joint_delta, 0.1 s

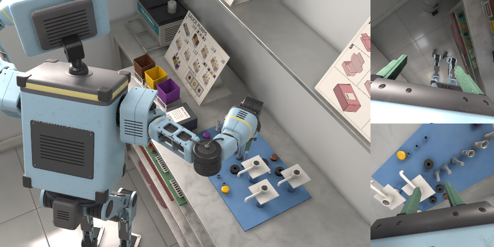R joints 101 128 -81 111 -83 86 -125, 167 -648 199, -1 0 -100, 95 30 -1, 54. L joints 136 53 -68 119 122 -116 76, 357 244 408, 0 0 -100, 0 -100 0, 110. Torso joints 417. Base. Camera -948 -633 1578, 64 14 -76, 22 -97 1

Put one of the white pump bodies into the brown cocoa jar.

R516514464429488492442500 B500500500
